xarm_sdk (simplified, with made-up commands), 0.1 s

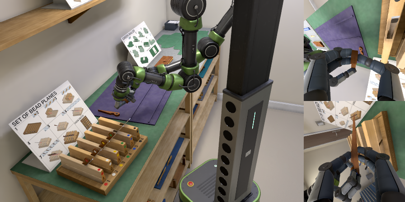R 303 504 219, -10 89 -45, -3 -45 -89, 10, tips 0 -14 145, 12 13 147, -12 14 146. L 249 502 213, 42 -39 -82, -6 89 -45, 7, tips 0 12 128, 12 -12 130, -12 -11 130. Base. Camera -782 1038 972, 69 -47 -55, -60 -80 -8
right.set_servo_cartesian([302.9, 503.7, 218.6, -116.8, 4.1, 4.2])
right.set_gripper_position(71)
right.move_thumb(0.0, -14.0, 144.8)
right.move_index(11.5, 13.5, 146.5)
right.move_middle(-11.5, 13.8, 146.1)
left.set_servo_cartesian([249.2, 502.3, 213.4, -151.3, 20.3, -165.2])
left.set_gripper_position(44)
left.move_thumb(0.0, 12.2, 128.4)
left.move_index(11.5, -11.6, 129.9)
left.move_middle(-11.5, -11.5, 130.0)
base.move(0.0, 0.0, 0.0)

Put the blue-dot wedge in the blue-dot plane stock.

right.set_servo_cartesian([303.0, 503.6, 218.4, -116.9, 4.0, 4.2])
right.set_gripper_position(0)
right.move_thumb(0.0, -12.5, 144.3)
right.move_index(11.5, 12.0, 146.1)
right.move_middle(-11.5, 12.3, 145.6)
left.set_servo_cartesian([249.0, 502.6, 213.6, -151.3, 20.3, -165.2])
left.set_gripper_position(0)
left.move_thumb(0.0, 0.7, 121.8)
left.move_index(11.5, -2.1, 124.9)
left.move_middle(-11.5, -2.0, 125.5)
